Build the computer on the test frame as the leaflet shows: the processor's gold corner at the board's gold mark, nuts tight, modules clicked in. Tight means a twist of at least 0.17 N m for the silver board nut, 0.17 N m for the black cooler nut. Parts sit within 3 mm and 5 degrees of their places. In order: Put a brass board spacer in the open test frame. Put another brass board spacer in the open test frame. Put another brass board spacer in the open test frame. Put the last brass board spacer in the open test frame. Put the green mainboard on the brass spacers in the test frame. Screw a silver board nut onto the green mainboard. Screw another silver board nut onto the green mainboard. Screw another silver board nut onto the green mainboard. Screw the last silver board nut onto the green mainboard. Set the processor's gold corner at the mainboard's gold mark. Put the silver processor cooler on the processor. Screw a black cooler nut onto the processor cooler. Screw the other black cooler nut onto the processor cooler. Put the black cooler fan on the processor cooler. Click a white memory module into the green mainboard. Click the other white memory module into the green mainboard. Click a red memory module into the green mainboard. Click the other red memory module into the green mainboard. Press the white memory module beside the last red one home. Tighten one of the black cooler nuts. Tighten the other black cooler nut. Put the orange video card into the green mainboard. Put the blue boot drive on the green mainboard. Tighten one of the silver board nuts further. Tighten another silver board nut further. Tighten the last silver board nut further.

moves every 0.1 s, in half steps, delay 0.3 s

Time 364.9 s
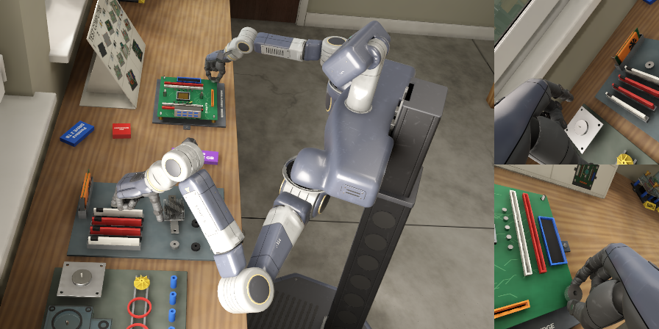C542 R508817717500600500424500565005t510534623i516563624m507545563r490543556l478542551e605757682 L468764496499600500594501465072t515513623i515394623m506457574r490460566l479461559e533764442

hold
R504498502502504499500t517546469i511454470
R504498502502506499500
hold
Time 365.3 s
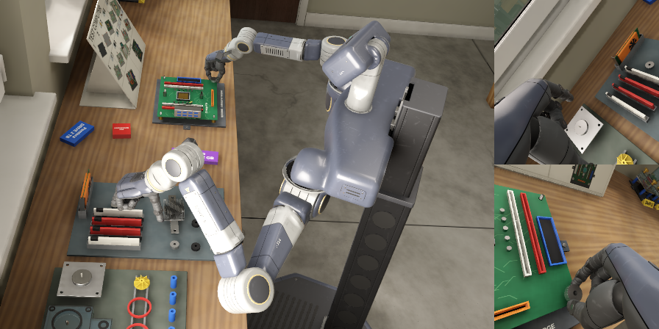C542 R508817717500600500425500566005t510534623i516563624m507545563r490543556l478542551e604757682 L468764496499600500594501465072t515513623i515394623m506457574r490460566l479461559e533764442

R505498504499504498500
R505498504499506498500
R502498499500500500500
Rt518546469i511454471
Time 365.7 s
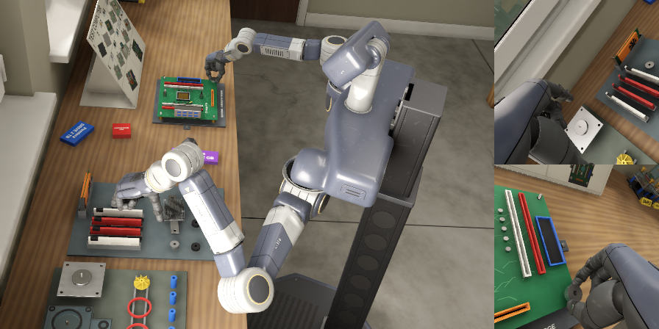C542 R508817717500600500426500567005t511534623i516564624m507545563r490543556l478542551e604757682 L468764496499600500594501465072t515513623i515394623m506457574r490460566l479461559e533764442

hold
hold
hold
Rt517543475i509459477
